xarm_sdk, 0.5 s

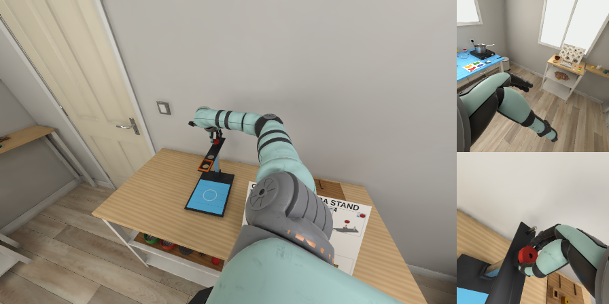R 439 -640 276, 1 2 -100, 0 -100 -2, 29, tips 13 18 104, 18 60 105, 3 60 105. L 434 301 602, 64 -40 -65, -43 -89 13, 81, tips 13 10 103, 18 -89 104, 3 -89 105. Base. Head -60 37. Camera 38 -77 723, 39 -69 -60, -87 -50 0
right.set_servo_cartesian([439.5, -639.6, 275.8, -179.1, -0.5, 0.0])
right.set_gripper_position(308)
right.move_thumb(13.3, 18.4, 104.4)
right.move_index(17.9, 60.0, 105.1)
right.move_middle(3.4, 60.4, 105.2)
left.set_servo_cartesian([434.1, 300.8, 601.6, 169.1, -48.2, -17.5])
left.set_gripper_position(850)
left.move_thumb(12.7, 10.3, 103.3)
left.move_index(17.8, -89.0, 104.3)
left.move_middle(3.4, -89.5, 105.3)
base.move(0.0, 0.0, 0.0)
head.move(-60.1, 37.0)

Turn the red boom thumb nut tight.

right.set_servo_cartesian([438.7, -639.6, 276.3, -180.1, 0.4, -29.7])
right.set_gripper_position(314)
right.move_thumb(13.2, 17.1, 104.4)
right.move_index(17.9, 60.4, 104.7)
right.move_middle(3.4, 60.8, 104.8)
left.set_servo_cartesian([433.8, 300.6, 601.8, 169.0, -48.3, -17.5])
